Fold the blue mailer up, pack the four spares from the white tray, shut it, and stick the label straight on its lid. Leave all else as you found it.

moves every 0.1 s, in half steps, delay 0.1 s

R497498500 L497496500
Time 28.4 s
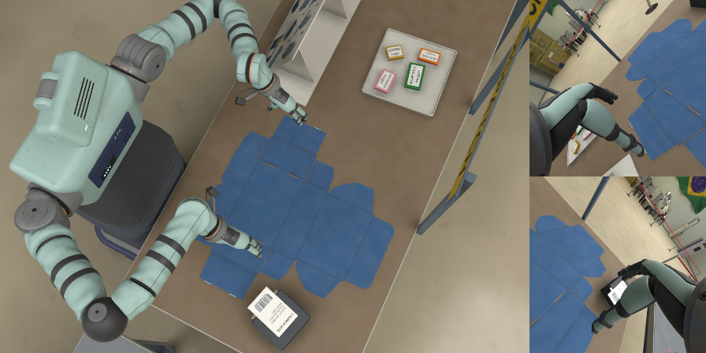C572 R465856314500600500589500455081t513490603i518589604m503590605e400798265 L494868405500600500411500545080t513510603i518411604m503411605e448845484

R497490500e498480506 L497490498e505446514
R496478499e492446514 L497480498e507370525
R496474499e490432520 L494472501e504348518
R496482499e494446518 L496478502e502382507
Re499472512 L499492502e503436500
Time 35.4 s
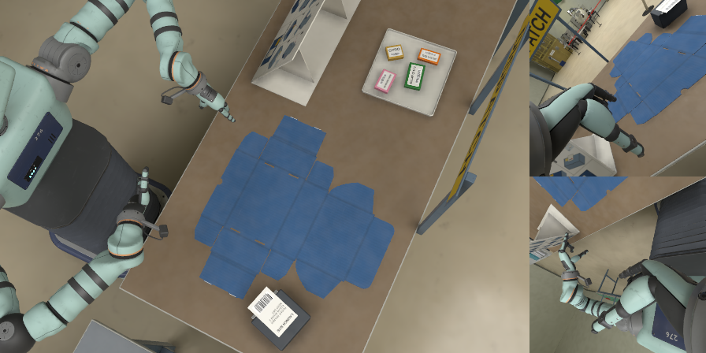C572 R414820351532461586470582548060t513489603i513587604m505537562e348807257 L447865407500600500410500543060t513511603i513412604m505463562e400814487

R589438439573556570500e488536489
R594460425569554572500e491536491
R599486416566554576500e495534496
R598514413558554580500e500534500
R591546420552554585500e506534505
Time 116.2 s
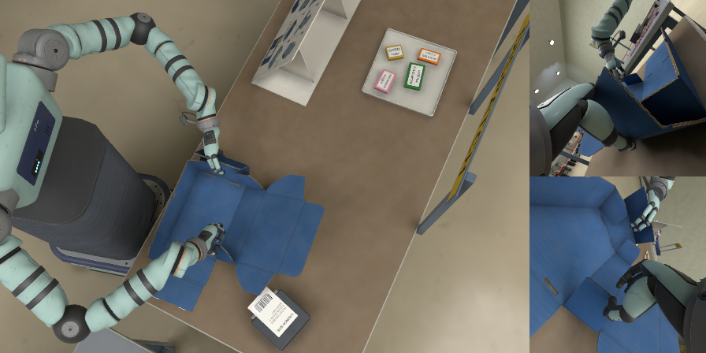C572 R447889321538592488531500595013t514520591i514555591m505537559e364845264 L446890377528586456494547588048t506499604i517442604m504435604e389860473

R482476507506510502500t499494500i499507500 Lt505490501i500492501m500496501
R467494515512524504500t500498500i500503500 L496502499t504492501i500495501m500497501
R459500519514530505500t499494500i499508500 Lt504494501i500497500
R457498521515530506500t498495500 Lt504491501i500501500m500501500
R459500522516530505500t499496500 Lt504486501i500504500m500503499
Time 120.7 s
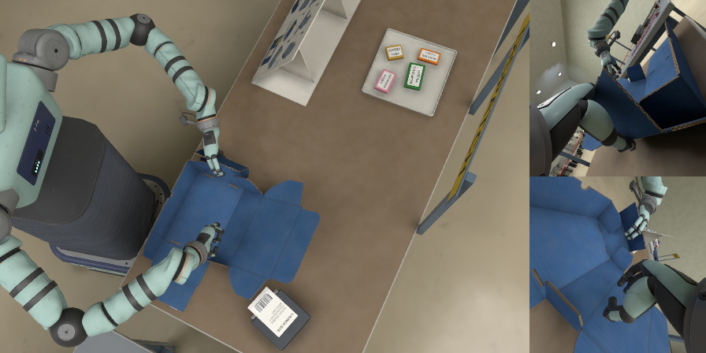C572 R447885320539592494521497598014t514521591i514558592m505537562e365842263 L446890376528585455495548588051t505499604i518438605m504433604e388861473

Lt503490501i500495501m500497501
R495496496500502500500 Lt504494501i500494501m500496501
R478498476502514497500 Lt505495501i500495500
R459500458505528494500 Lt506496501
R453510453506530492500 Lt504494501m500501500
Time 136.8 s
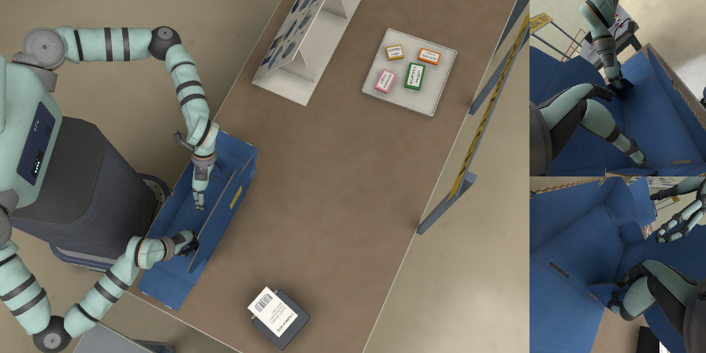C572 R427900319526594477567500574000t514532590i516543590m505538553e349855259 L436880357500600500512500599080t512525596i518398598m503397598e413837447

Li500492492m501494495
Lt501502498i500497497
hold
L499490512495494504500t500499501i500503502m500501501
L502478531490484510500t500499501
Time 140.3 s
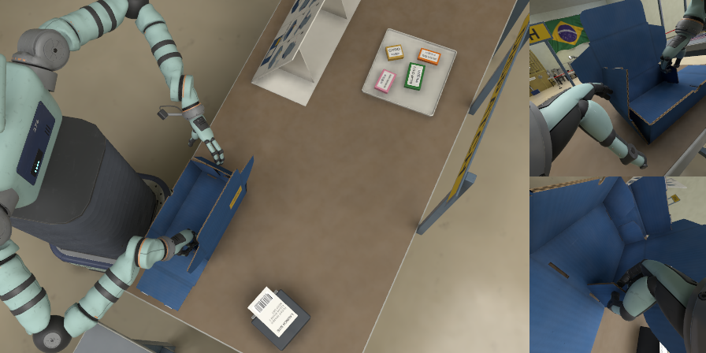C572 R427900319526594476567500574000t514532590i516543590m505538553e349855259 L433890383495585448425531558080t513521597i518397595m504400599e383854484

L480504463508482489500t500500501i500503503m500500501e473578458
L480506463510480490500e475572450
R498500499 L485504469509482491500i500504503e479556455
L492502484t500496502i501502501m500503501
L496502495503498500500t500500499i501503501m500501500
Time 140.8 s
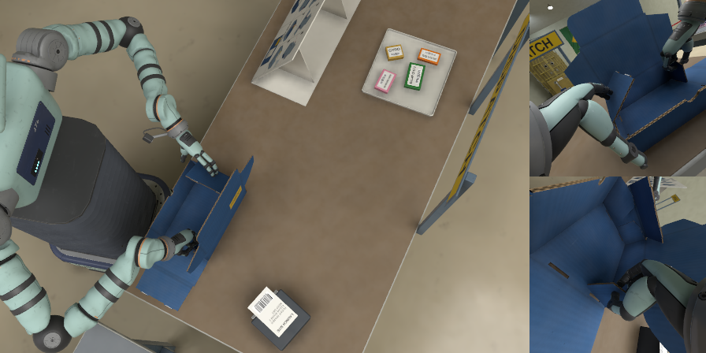C572 R427900319526594476567500574000t515532590i516543590m505538553e349855260 L429891375512588453419535546080t513521598i517399597m503399599e377870474

Lt500500499i502503501m500501500
Li502503502
L498500499503504500500t500498501i501503502m500502501
L501498498502506497500t500494503i500504502m500504501
L504496495502506494500t500485506i500510504m500507502
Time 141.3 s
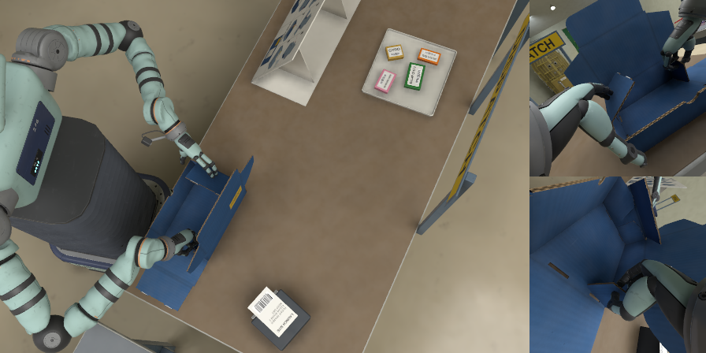C572 R427900319526594476567500574000t515532590i516543590m505538553e349855260 L429891375512588454419536547080t513520598i517400597m503400599e377870474

L504496495502508494500t501474507i500516506m501510503
L502496494502508494500t501478505i501514505
L502496494504508495500t501476502i501517504m501509502
L502496494505506494500t501483501m500506501
L504496495502506494500t501484499i501514503m500507502
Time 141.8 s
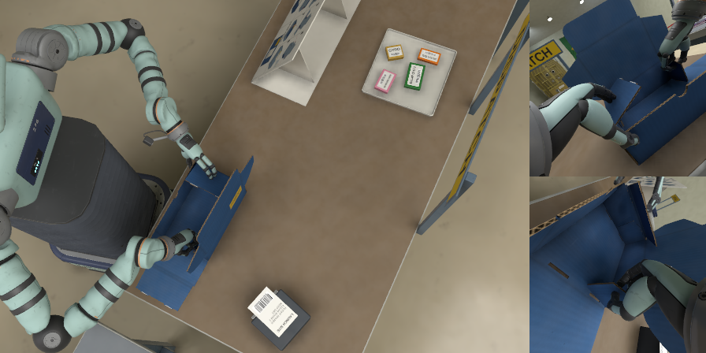C572 R427900319526594476567500574000t515532590i516543590m505538553e349855260 L431890374515588455425539553067t513492605i516414602m504411602e379868474

L504498495502506494500t500480500i500519505m500513504
L505498496504504495500t501479496i500523503m500519502
L506498495505502496500t501485497i500518501m500514501
L505502494505502496500t501501499i501502500m500504500
L505502494510504500500t500510499i501495499m500502500
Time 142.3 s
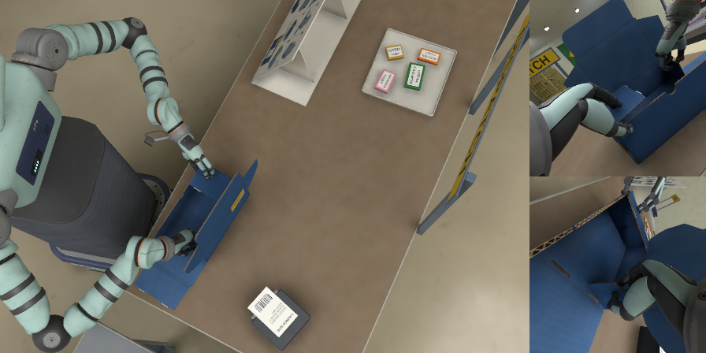C572 R426900319525594476567500574000t515531590i516543590m505538553e349855260 L432890373518588457429542556036t513480605i517435606m504427605e381867474

L503504492516504505500t500519499i501487499m500495500
L503508492522502511500t500508499i500499499m500504500
L502510494530502517500t500508500i500496500m500499501
L502510494533502519500t500508500i500494500m499495501
L501510496533500519500m499493501
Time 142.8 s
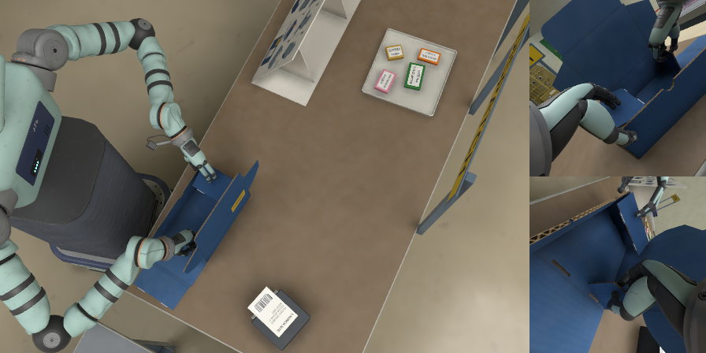C572 R426900319525594476567500574000t515531590i516543590m505538553e349855260 L433892372509596475428524565056t513495604i518427606m504426605e392860468

L501508496533500519500t500503500i500497500m499496501
L502510497532498521500t500503500i500497500m499494501
L504512498532494521500t500503500m499495500
L504510498529492521500m499495500
L503506500523494517500
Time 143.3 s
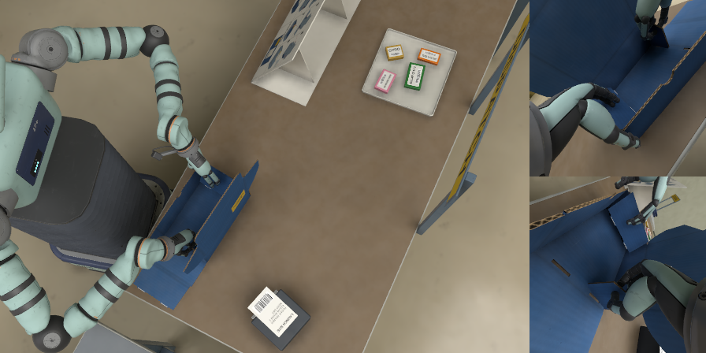C572 R426900319525594476567500574000t515532590i516543590m505538553e349855260 L433896371491599505425490565072t513503605i518419606m504417606e403853456

hold
Lm498500500
hold
Lm497501500
L502502507500506500500t500502500i500497500m497499500
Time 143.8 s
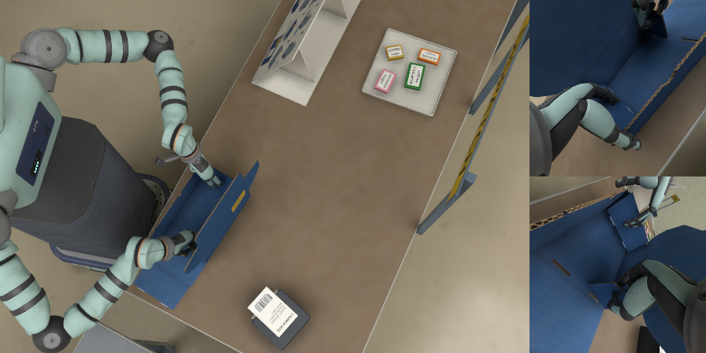C572 R426900319525594476567500574000t515532590i516543590m505538553e349855260 L433896371486598512425481563074t513503605i518419606m505415605e405852454

L505502511500522500500
L507502515498532499500t500503500i500496500m497497500
L508502516497534498500t500502500m497497500
L508502516498534499500t500502499m497496500
L512502514498534499500
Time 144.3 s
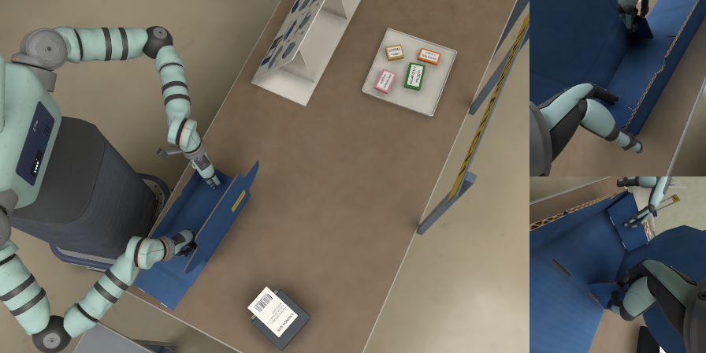C572 R426900319526594476567500574000t515532590i516543590m505538553e349855260 L434897374490598514442483580080t513507604i518415606m504413605e404851458

L515500511498534499500t500499500i500499499m499501500
L514500508498532499500m499503500
L512500504498528499500t500497501i500501500m500506501
L509500501500520500500t500489502i500501500m500503501
L508500499502514501500t500480502i500507501m500506501
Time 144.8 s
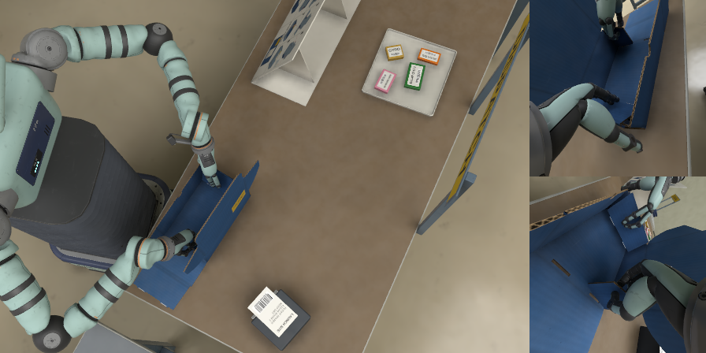C572 R426900319525594476567500574000t515532590i516543590m505538553e349855260 L437897375495599515469484594076t513505605i518419607m504414605e405850458

L507500498503512500500t501469500i500514502m499509501
L505500496503510500500t501475498m499509500
L504500498503508500500t501489499i500503500m499506500
L502500497503506500500t502485494i500511496m499518498
L504500495504502501500i500512495
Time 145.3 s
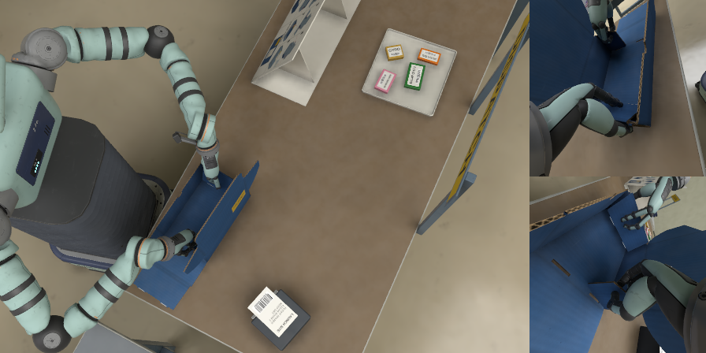C572 R426900319525594476567500574000t515532590i516543590m505538553e349855260 L439898375496598518479482596041t512480606i518432609m504419605e406849455

L505500494504496501500t501493498i500505499m500507500
L509498491503488500500t501501501i500492502m500494500
L511498491500482500500t501493502i500498502m500500501
L511498491497480498500t502493501i500500501m499500500
L510500493498486496500t502488500i500505499m499506500
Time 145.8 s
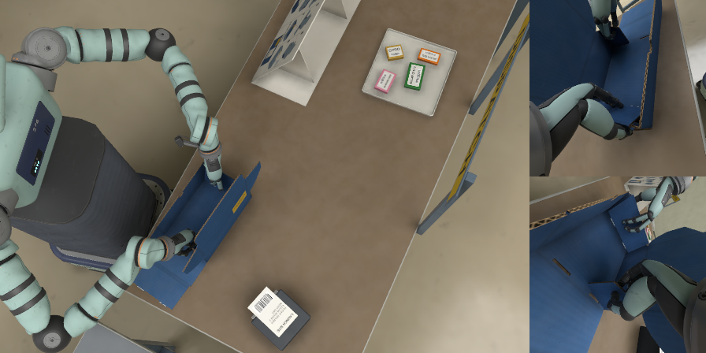C572 R427900319525594476567500574000t515531590i516543590m505538553e349855260 L441898373494598519471480594042t510483606i518436608m506421605e407849453

L508502493500500493500t503489499i500502499m498505500
L508502493501508491500t504488499i500499499m498507500
L508502493500512493500t506493499i499492501m498501500
L506502495500514493500t506486499i499497500m497507500
L505502494500514493500t506492498i500495500m497500500
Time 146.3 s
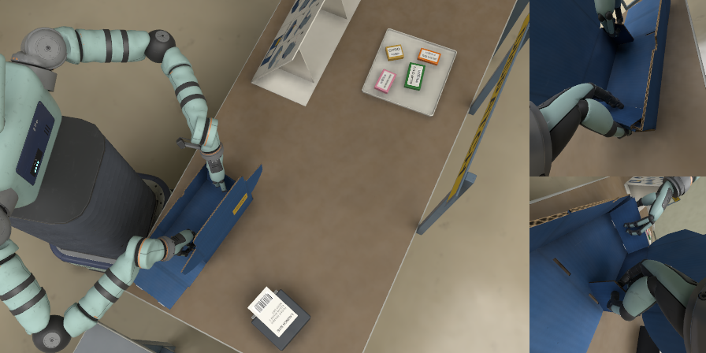C572 R426900319525594476567500574000t515531590i516543590m505538553e349855260 L444898372500598517475483595040t510481606i518432608m506423605e407849452

L505502494501514491500t505485498i500503499m497507500
L505502494500516490500t505489498i500498500m497502500
L502502494498520486500t504482497i500503498m497509499
L502502494496522482500t504486498i500496499m498506500
L501504496494524481500t503482497i500502497m499509500
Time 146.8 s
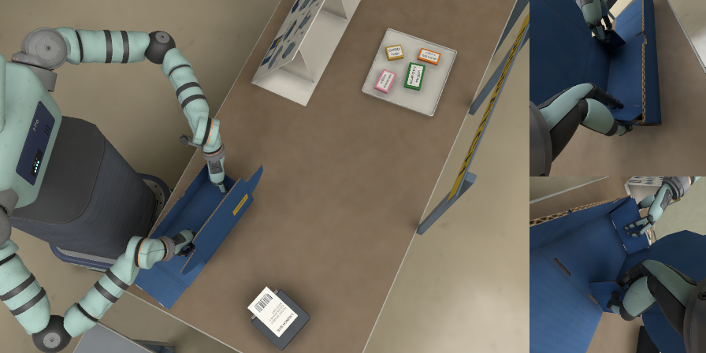C572 R427900319525594476568500574000t515531590i516543590m505538553e349855260 L446899371513598514491487599032t513476606i517436608m503426605e406851452

L501504496493526480500
L501504496491528479500t503482496i500504499m499509499
L501504496491528479500t503483496i500503500
L500504497491526479500t503482495i500505500m500509498
L500504497491526479500t502482495i500505500
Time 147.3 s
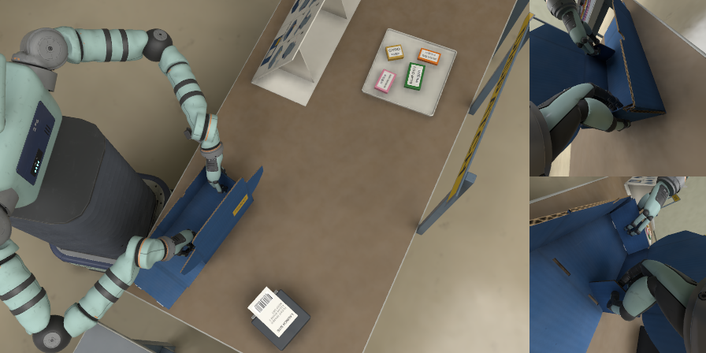C572 R427900319525594476568500574000t515531590i516543590m505538553e349855259 L447900370533594500516494599023t513471606i518437606m503432605e402854457

L501506498489526477500t502481494i500507499m501507498
L502506501488528479500i500507499m501505499
L502508501487528481500t502480494i500509499m500505500
L502508501487528481500t501481494i500510498m500503500
L500508500492522484500t501479493i499513497m500505500
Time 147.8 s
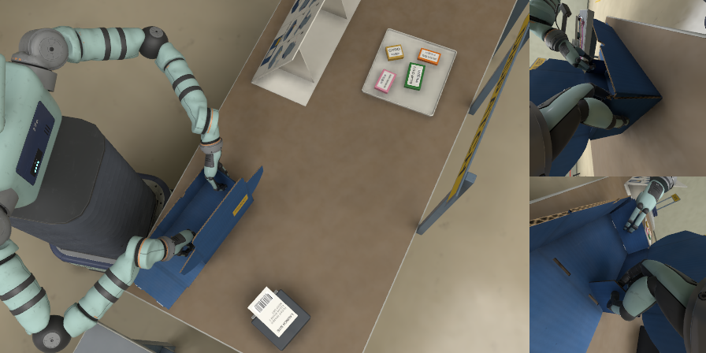C572 R426900319525594476568500574000t515531590i516543590m505538553e349855260 L448901371548585479540500592015t513466606i518440606m504438604e398858461

L501506498496510492500t501479492i499514496
L500506497t501479492i499514496m501503500
Lt501479492i500515496m501501500
Lt501479492i500515496
Lt501479491i500516496m500499500
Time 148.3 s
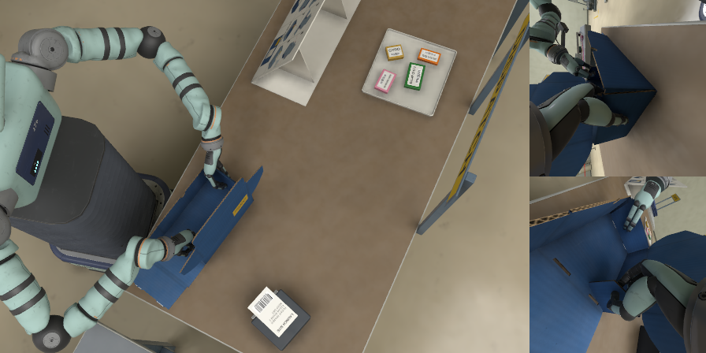C572 R426900319525594476568500574000t515531590i516543590m505538553e349855260 L448901371551582473546500589011t512465606i517442606m504440605e397859461

hold
Li500516495m500498500
Li500517495m500497500
Lm500499500
L498502496i499517494m500501500
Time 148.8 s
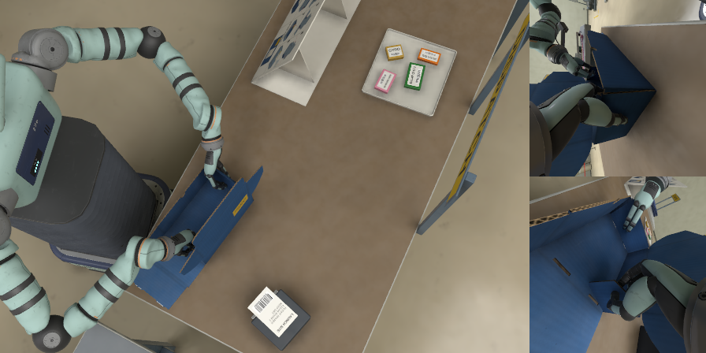C572 R426900319525594476568500574000t515531590i516543590m505538553e349855260 L449901371551582473546500589011t512464605i518443606m504437605e397859461

Li499517494m500503500
Lt501479491i499518494m500504500
Lm500504500
Li500518494m500505500
Lt502479490
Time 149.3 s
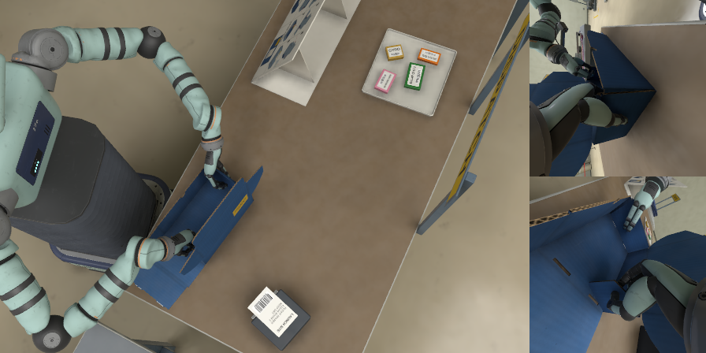C572 R426900319525594476568500574000t515531590i516543590m505538553e349855260 L448901371551582473546500589009t511464605i517444605m504441605e397859461

Lm500504500
Li500518493m499504500
hold
Lm500504499
Li498516494m500504499
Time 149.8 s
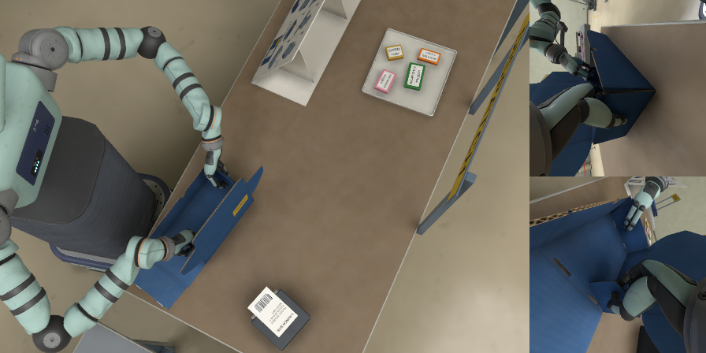C572 R427900319525594476568500574000t515531590i516543590m505538553e349855260 L449902371551582474546500589006t512464605i519447605m504444606e397859461

hold
Li498515494
hold
Li499514495
Lt502479491
hold
Lt502480492i499514495
Lm500504498
Lt502481492i500513495
Li500513495
hold
Lt502482493m501504499
Li500512496
hold
Lt502483493i500511496
hold
Lm500504498
Lt502483494
Lt502484494i500510496
hold
Lt502484494
Li499509497m499503499
hold
Lt502485494
Li500508497
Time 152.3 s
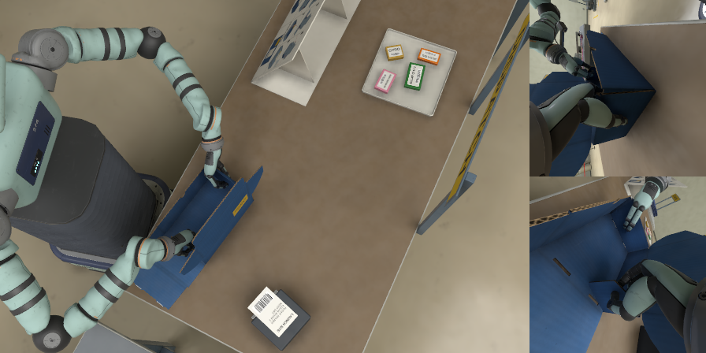C572 R426900319525594476568500574000t515531590i516543590m505538553e349855260 L448902371551582474546500589006t511465605i517447605m503445605e397859461

Lt502485495
Lt502486495i500508498
hold
Li500507498
Lt502486494i500510497m501507499
Lt502488494
Lt502490495i500511496m501508499
L498500499t502492496
Lt502492496
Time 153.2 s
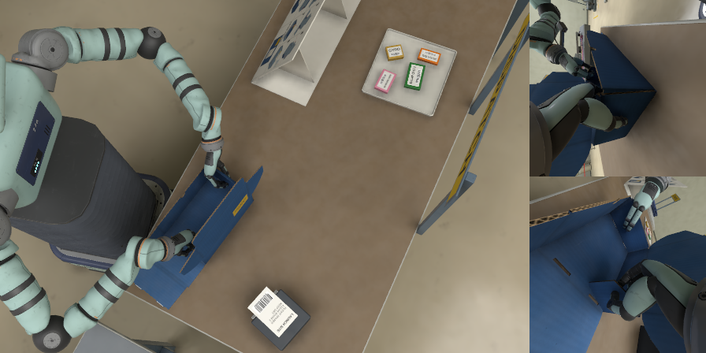C572 R426900318525594476568500574000t515531590i516543590m505538553e349855260 L448902370551582473546500589006t511467604i518450604m505448606e397859461

Lt502490496i499508497m499506498
Lt502497500i499502499m499505498
L499500502t502492499i499502500m499504499
Lt503486496i500505499m500505498
Lt503482493i500507498m500506498
Lt504475488i500513495m500509496
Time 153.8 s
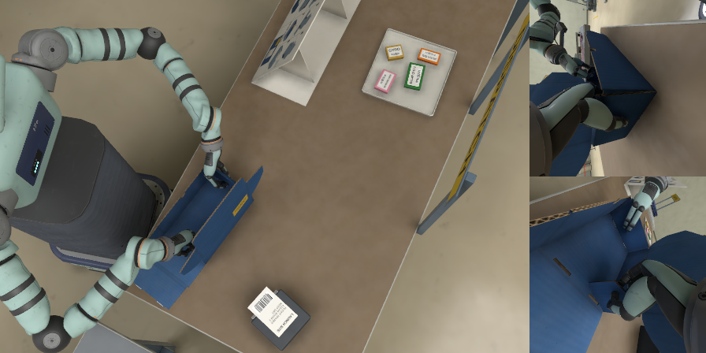C572 R426900318525594476568500574000t515531590i516543590m505538553e349855260 L448902370551582473546500589005t511467605i518450605m503448606e397859461

L500502500t505469481i499518491m501512494
Lt506469482m501513494
Lt506468481i498519491m501514494
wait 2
L499498502
L499494502
L497492500
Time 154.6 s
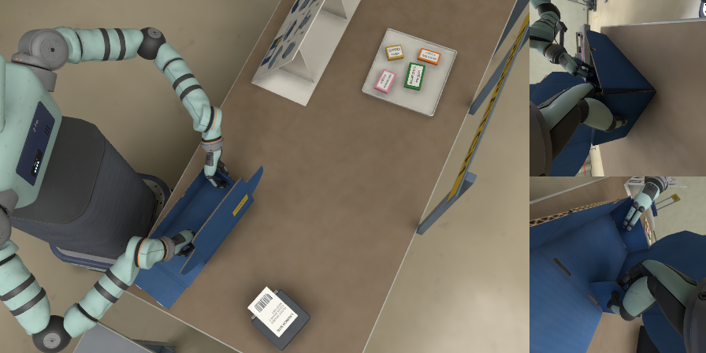C572 R426900318525594476568500574000t515531590i516543590m505538553e349855260 L449902370551582473546500589003t511466604i519451604m505449605e397859461

L497488500
L499488502
hold
hold
hold
